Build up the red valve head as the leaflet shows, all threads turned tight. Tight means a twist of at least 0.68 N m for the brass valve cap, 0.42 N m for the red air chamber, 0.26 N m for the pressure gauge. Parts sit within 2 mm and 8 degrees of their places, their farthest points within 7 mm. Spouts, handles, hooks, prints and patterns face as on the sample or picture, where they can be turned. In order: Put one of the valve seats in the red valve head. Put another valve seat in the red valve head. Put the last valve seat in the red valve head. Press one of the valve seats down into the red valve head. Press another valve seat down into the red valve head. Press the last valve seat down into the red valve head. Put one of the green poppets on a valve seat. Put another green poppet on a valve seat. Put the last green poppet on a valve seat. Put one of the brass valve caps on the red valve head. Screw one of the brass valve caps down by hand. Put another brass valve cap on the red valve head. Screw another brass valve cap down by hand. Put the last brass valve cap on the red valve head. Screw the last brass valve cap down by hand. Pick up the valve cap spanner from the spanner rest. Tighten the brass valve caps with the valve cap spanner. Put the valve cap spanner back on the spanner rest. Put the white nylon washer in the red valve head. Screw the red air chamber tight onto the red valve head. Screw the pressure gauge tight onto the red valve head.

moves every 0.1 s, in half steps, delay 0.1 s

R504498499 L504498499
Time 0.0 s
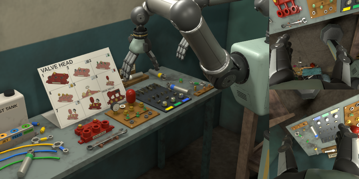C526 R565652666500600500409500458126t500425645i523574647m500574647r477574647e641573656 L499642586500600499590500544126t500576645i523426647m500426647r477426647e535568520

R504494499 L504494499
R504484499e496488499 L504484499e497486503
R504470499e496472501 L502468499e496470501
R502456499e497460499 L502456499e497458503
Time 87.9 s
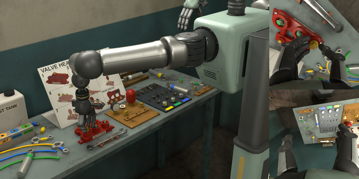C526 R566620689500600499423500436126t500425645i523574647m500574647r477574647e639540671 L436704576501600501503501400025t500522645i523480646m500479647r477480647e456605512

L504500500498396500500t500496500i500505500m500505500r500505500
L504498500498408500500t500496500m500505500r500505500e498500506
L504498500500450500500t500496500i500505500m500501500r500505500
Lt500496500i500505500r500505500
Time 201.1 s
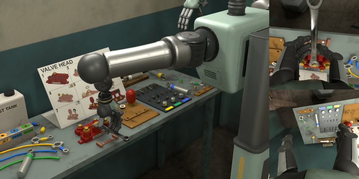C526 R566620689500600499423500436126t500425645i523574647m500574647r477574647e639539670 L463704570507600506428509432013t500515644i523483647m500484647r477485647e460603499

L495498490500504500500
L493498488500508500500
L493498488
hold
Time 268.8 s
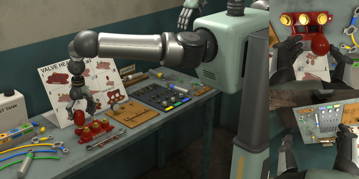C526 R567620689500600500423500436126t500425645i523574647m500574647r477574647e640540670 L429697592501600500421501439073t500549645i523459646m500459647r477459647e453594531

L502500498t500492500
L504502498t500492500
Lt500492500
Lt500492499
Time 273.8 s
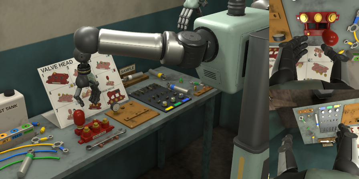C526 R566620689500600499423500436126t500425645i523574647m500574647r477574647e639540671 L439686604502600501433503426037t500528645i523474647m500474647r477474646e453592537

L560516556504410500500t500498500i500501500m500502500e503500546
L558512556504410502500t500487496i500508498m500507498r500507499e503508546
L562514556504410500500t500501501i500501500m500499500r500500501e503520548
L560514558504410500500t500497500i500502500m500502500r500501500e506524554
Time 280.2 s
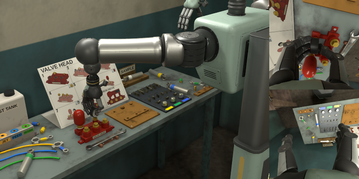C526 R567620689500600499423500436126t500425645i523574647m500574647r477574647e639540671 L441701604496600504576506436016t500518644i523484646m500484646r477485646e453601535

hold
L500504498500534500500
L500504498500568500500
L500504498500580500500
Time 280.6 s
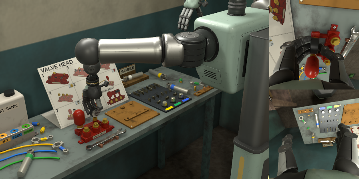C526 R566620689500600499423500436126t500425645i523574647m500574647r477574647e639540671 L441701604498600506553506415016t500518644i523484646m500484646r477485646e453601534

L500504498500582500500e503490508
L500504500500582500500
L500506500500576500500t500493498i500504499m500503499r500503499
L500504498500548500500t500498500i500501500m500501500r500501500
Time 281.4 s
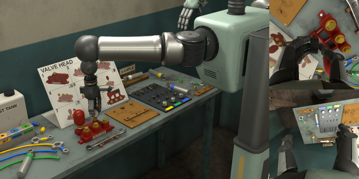C526 R566620689500600499423500436126t500425645i523574647m500574647r477574647e639539671 L441700605502600506496506400020t500520645i523482646m500483646r477484647e453599535

L492494507t500503500i500497500m500497500r500497500
L489496511t500507500i500493500m500493500r500491500
L487496517t500511499i500490500m500490500r500488500
L483498537t500515499i500488500m500488500r500487500
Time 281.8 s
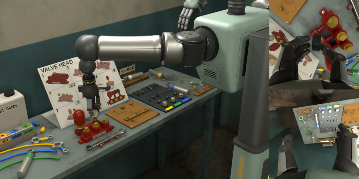C526 R566620689500600500423500436126t500425645i523574647m500574647r477574647e639539671 L438700608502600506496507400037t500530645i523475646m500475646r477475647e453599538

L482498557t500513499e505498566
L502498560t500509499e509496568
L527496548
L548496523t500501500m500499501r500499500
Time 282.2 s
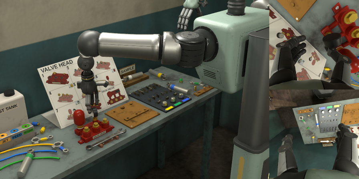C526 R566620689500600499423500436126t500425645i523574647m500574647r477574647e639539671 L439700619501600506496507400055t500541644i523468646m500468646r477468647e454598549

L556496500t500498500
L554500472t500498500
L539502451t500499501
L510502441t500500501
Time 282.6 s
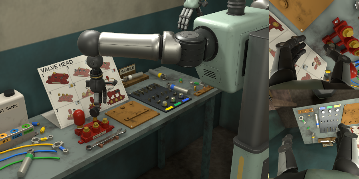C526 R567620689500600499423499436126t500425645i523574647m500574647r477574647e640539671 L448699615501600506495506400051t500537644i523468646m500468647r477468647e454598545

L486502443t500500501
L463502458t500500501
L450500479
L450498507
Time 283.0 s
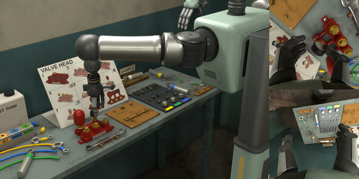C526 R566620689500600500423500436126t500425645i523574647m500574647r477574647e639539671 L441700607502600507496507400051t500537645i523468646m500468647r477468647e453599537

L462498531t500499500
L483498547t500498500e504496556
L504498552t500497500
L527496544
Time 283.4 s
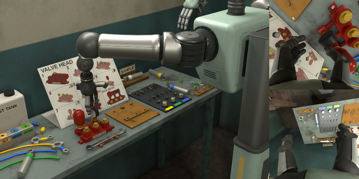C526 R566620689500600500423500436126t500425645i523574647m500574647r477574647e639539671 L436700616502600506496506400051t500537645i523468646m500468647r477468647e454598547

L548498527t500496499
L554496502t500496499
L552498476
L537500453
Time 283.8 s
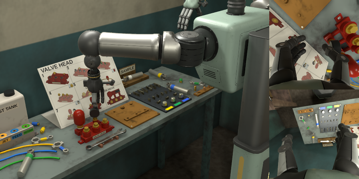C526 R567620689500600499423500436126t500425645i523574647m500574647r477574647e640539671 L447699617501600506495506400045t500531644i523468646m500468647r477468647e454599547

L514500443t500502500
L486500445t500503501
L465500456t500504501e498494468
L452500479t500505501
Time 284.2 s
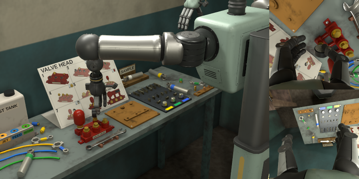C526 R566620689500600499423500436126t500425645i523574647m500574647r477574647e639539671 L443700608502600506496507400047t500533645i523468646m500468647r477468647e453598538

L448500504
L460498529
L477498546
L504496552
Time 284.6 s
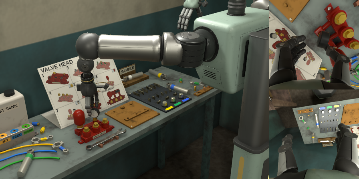C526 R566620689500600500423500436126t500425645i523574647m500574647r477574647e639540671 L435700613502600506496506400052t500537645i523468646m500468647r477468647e453599544

L523494547t500498499
L522482527
L512470503500496500500t500497499
L507458481500486500500
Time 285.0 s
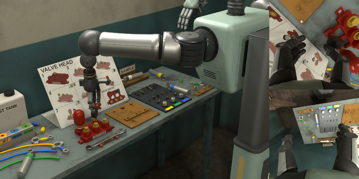C526 R566620689500600499423500436126t500425645i523574647m500574647r477574647e640540671 L438697620501600506497506400049t500535645i523468646m500468647r477468647e454598549

L508454465500470500500t500498500i500501501m500503500r500502500
L512468447500450500500t500496501i500504501m500506500r500505500e494490446
L514488435500438500500t500493501e496500440
L510498445500448500500t500496501i500505500m500506500r500505500e499502454
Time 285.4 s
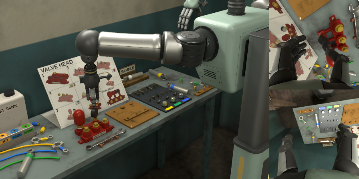C526 R566620689500600499423500436126t500425645i523574647m500574647r477574647e640539671 L441690608499600506534506406039t500530645i523471647m500473647r477472647e453596537

L507500463500464500500t500495500i500506500m500505500r500505500
L505498482498482500500t500498500i500501500m500501500r500501500
L504498494498494500500t500494498i500503499m500503499r500502499
Lt500498500i500502500m500501500r500501500
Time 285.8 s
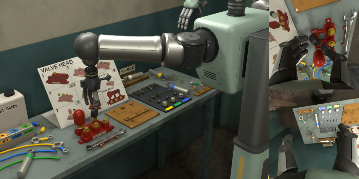C526 R566620689500600499423500436126t500425645i523574647m500574647r477574647e639540670 L441691605498600506545506411032t500526645i523475647m500477647r477475646e453596533

Lt500498500m500502500
L504498498500496500500t500495499i500503499m500503499r500503500
L504500498500478500500t500499500i500501500m500500499r500501500
L502500498500456500500m500499500r500501500
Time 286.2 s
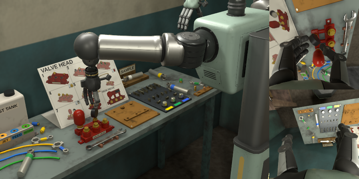C526 R566620689500600499423500436126t500425645i523574647m500574647r477574647e639540671 L442691604498600505555506417027t500524644i523477646m500478646r477477646e453596533

L502500498500430500500e501492514
L504504498500410502500
L504518500500414502500
L504536498500432500500t500499500i500502500m500501500r500501500e500520522
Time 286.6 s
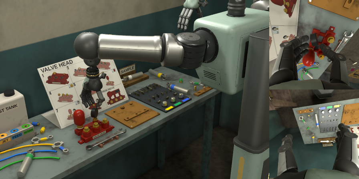C526 R566620689500600499423500436126t500425645i523574647m500574647r477574647e639540670 L442694604495600502592505462029t500524645i523477647m500477647r477477646e453597535

L502546498500460500500t500496500i500505500m500505500r500505500e499520520
L500542498i500505500e499516514
L502526498t500496500i500505500m500505500r500505500e498512506
Lt500496500i500505500m500505500r500505500
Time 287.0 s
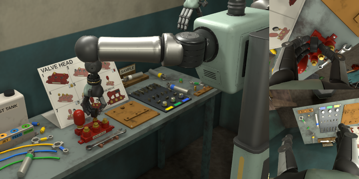C526 R566620689500600500423500436126t500425645i523574647m500574647r477574647e639539671 L442701604495600501596505473022t500521645i523481647m500481647r477481646e453600537

Lt500496500i500505500m500505500r500505500
L502496500500506500500t500496500i500500499m500500499
L502498500500542500500t500499499i500502499m500502499r500501499
L502498500500582500500t500495498i500504498m500504499r500502499
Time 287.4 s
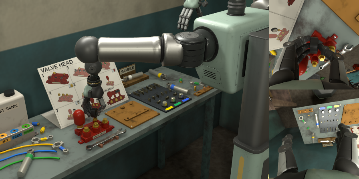C526 R566620689500600499423500436126t500425645i523574647m500574647r477574647e639540671 L441701604495600502592505461018t500519645i523481647m500482646r477484647e453600537

L500496498500600500500t500491496i500508497m500506498r500504498e500486494
L500496498500602500500i500508498
L502498500500602500500t500491497m500506498r500505498
L502496500500596500500
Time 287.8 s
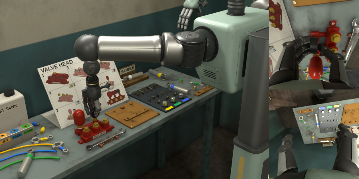C526 R566620689500600499423500436126t500425645i523574647m500574647r477574647e639540671 L441702604498600506540506409016t500518644i523483647m500483646r477484646e453598535

L502496498500560500500
L502496498500522500500
L504496498500504500500
hold
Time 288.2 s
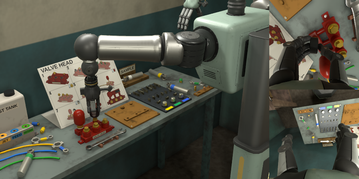C526 R566620689500600499423500436126t500425645i523574647m500574647r477574647e640540671 L441701604500600506514506401016t500517644i523483647m500483646r477484646e453598535

L504496498500506500500e501490508
L502496498500542500500
L502496500500580500500
L502496500500598500500
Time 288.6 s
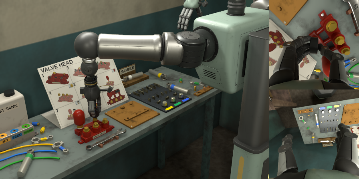C526 R566620689500600499423500436126t500425645i523574647m500574647r477574647e640540671 L441702605503600506475507403016t500517644i523483647m500483646r477484646e453596536

L502496500500604500500
L504498500500604500500
L504496500500596500500
L504496498500560500500
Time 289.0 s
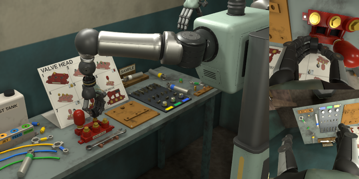C526 R566620689500600499423500436126t500425645i523574647m500574647r477574647e640540671 L441702605506600504422508438016t500517644i523483647m500483646r477484646e453594540

hold
L504496498500504500500
hold
hold
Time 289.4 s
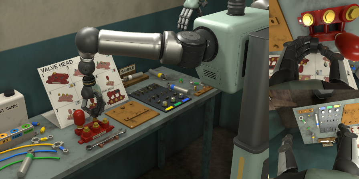C526 R566620689500600499423500436126t500425645i523574647m500574647r477574647e640540671 L441702605507600503415508447016t500518644i523483647m500483646r477484646e454593540

L504496498500542500500e501506512
L504498498500584500500e501506520
L504498498500600500500e502508522
L506496498500602500500
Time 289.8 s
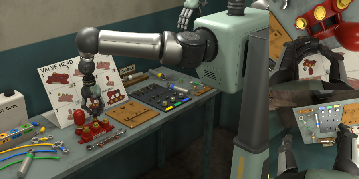C526 R566620689500600499423500436126t500425645i523574647m500574647r477574647e640540671 L441702605508600500400508503016t500518644i523483647m500483646r477484646e454594543

L506496498500604500500
L506498498500596500500e501504518
L504496498500560500500
L504496498500522500500
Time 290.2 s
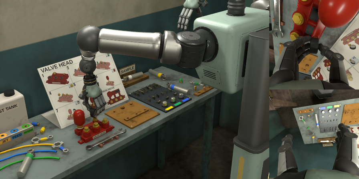C526 R566620689500600499423500436126t500425645i523574647m500574647r477574647e640540671 L442702605507600496417508555016t500518644i523484647m500484646r477485646e454594545

hold
hold
L504498498500542500500
L504498498500586500500
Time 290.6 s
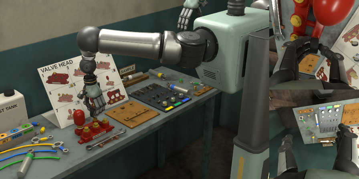C526 R566620689500600499423500436126t500425645i523574647m500574647r477574647e640540671 L442702605506600496424508565016t500518644i523484647m500484646r477485646e454593546

L504496498500602500500e501504512
L504496498500602500500
L504498498500602500500
L504496498500596500500e503494508
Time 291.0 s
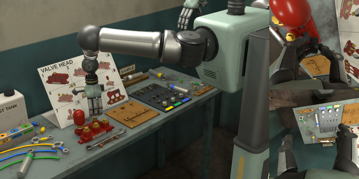C526 R566620689500600499423500436126t500425645i523574647m500574647r477574647e640539671 L442702605502600493490507599016t500518644i523484647m500484646r477485646e454592548

L504496498500560500500
L504496498500522500500
hold
hold
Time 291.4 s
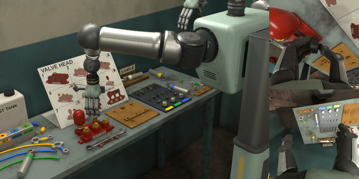C526 R566620689500600499423500436126t500425645i523574647m500574647r477574647e640540670 L442702604500600493517507598017t500518644i523483647m500483647r477484646e454592547

Lt500493497i500504498m500504499r500502499
L502494500t500498499i500501500m500501500r500501500
Lt500501500i500499500m500499500r500499500
hold
Lt500501500i500499500m500499500r500499500
Lt500501500i500499500m500499500r500499500
Lt500503500i500497500m500497500r500497500
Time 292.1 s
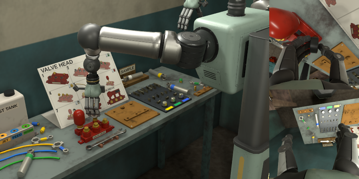C526 R566620689500600499423500436126t500425645i523574647m500574647r477574647e640540670 L442701604500600493517507598020t500520645i523482647m500482647r477483646e454592547

L502484498t500503500i500497500m500497500r500496500
L504462498i500496500m500497500
L504452498500482500500t500502500m500498500r500497500
L502452498500456500500
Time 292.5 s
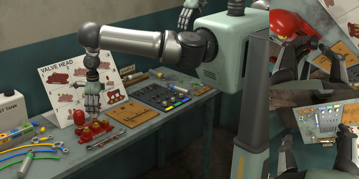C526 R566620689500600499423500436126t500425645i523574647m500574647r477574647e639540671 L442695605500600493512507599026t500523645i523478647m500479647r477479646e455589546

L500468498500430500500
L500484500500412500500t500501500
L500496498500400500500
L500498498500396500500
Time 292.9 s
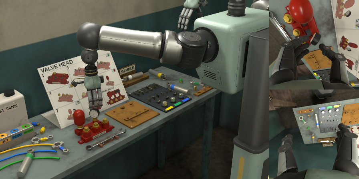C526 R566620689500600499423500436126t500425645i523574647m500574647r477574647e639540670 L442691604505600495444507582027t500524645i523477647m500478647r477478646e454591543

L500498498500396500500e498506494
L502498496498396500500e500496496
L502498498498396500500
L502498498500396502500
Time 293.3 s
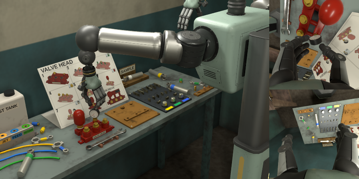C526 R566620689500600499423500436126t500425645i523574647m500574647r477574647e639540671 L442691604508600498402508519028t500524645i523477647m500478647r477478646e454592540

L500498498500398502500
L500500498500396500500e497512482
L500500498500396500500
L502498498500396500500e499496486
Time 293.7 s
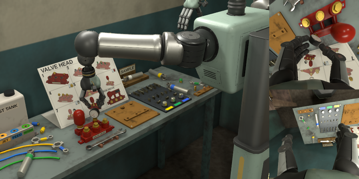C526 R566620689500600499423500436126t500425645i523574647m500574647r477574647e639539671 L441691604507600503417507445028t500524645i523477647m500478647r477478646e453596536

L502500498500398500500
L502500500500400502500
L502516498500412500500e500516496
L502532500500432500500i500502499m500501499e498518502
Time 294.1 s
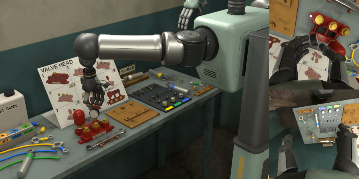C526 R566620689500600499423500436126t500425645i523574647m500574647r477574647e639539671 L441692604503600506465507407028t500524645i523477647m500478647r477478646e453597533

L502542500500458500500t500496500i500506499m500505499r500503500e499524508
L502544498t500495500m500505500r500504500e499520510
L502530498i500505500r500504500
Lt500495500i500504500m500499500r500504500
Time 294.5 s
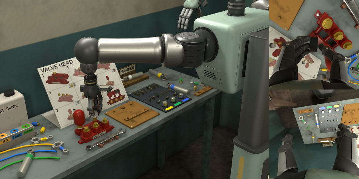C526 R566620689500600499423500436126t500425645i523574647m500574647r477574647e639540671 L441701604502600506483506402020t500520645i523482646m500482647r477481646e453601534

Lt500495500i500499500r500504500
Lt500499500i500501500m500502500r500499500
L502500498500530500500t500496498i500504499m500504499r500502499
L502500500500572500500t500492497i500507498m500507499r500504498
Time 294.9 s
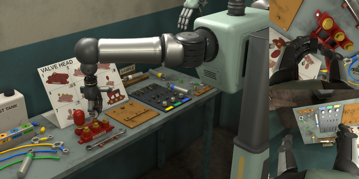C526 R566620689500600499423500436126t500425645i523574647m500574647r477574647e639540671 L441701604503600506468507406018t500518645i523482647m500482647r477482646e453601534

L502498500500596500500t500491496i500508497m500506498
L502498502500604500500m500507499r500505499e500484524
L502498502500604500500i500507498m500506498
L502498500500602500500t500491497
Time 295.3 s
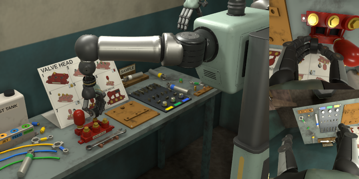C526 R566620689500600499423500436126t500425645i523574647m500574647r477574647e639540671 L441701605507600503412507454016t500517644i523483646m500483646r477484646e453598538

L502498500500572500500
L502498500500532500500
hold
hold
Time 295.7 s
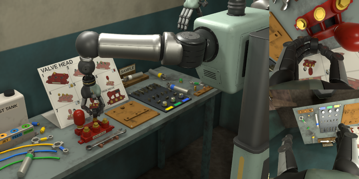C526 R566620689500600499423500436126t500425645i523574647m500574647r477574647e639540671 L441701605508600501403508475016t500518644i523483646m500484646r477484646e453597540

L502498500500542500500e501488516
L504498500500586500500
L504498500500602500500
L504498500500602500500e504494524
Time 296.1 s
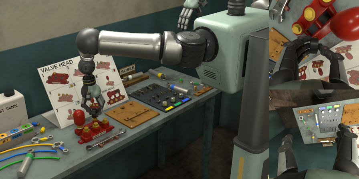C526 R566620689500600499423500436126t500425645i523574647m500574647r477574647e639540671 L441701605507600497406508534016t500518644i523483646m500484646r477484646e454594544

L504498500502602500500
L506498500500596500500
L504498500500560500500e501502514
L504498500500522500500r500501500
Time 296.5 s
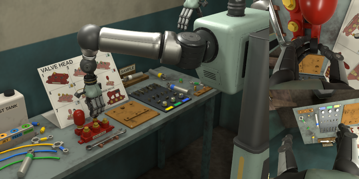C526 R566620689500600500423500436126t500425645i523574647m500574647r477574647e639540671 L441701605505600494437507577016t500518645i523482647m500484646r477486646e454593547

hold
hold
L506498500500526500500t500487495i500510497m500507498r500504498
L506498500500550500500t500477489i500515494m500512496r500509496
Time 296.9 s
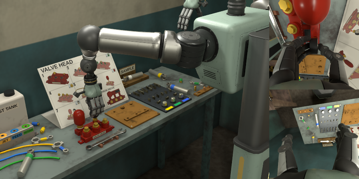C526 R566620689500600499423500436126t500425645i523574647m500574647r477574647e639540671 L441701604504600494444507583016t500518645i523482647m500484646r477487646e454593547

L506498502500538500500t500468481i500521491m500518493r500514494
Lt500468481r500512495
Lt500468481i500522491
L506498500502502498500t500468481m500519492
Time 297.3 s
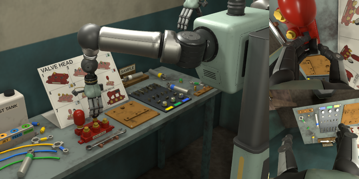C526 R566620689500600499423500436126t500425645i523574647m500574647r477574647e640540671 L441702604503600493458507590015t500517644i523482647m500484646r477489644e454592548

hold
hold
L506498500500478500500
L506498502500452500500t500469483m500518493r500510496
